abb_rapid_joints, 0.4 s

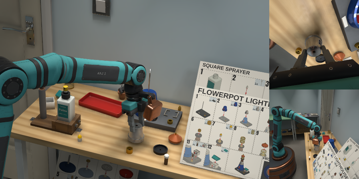R joints 12 9 101 -11 69 87, 718 -180 71, -2 -17 -98, 100 -9 0, 47. Camera -545 -969 1069, 73 47 -49, 56 -82 5
MoveAbsJ [12.1,9.4,100.6,-10.7,69.0,87.0], vmax, fine, tool0;
g_MoveTo 47.3;

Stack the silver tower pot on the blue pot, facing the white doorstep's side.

MoveAbsJ [11.7,8.5,95.8,-9.9,72.3,72.0], vmax, fine, tool0;
g_MoveTo 37.3;
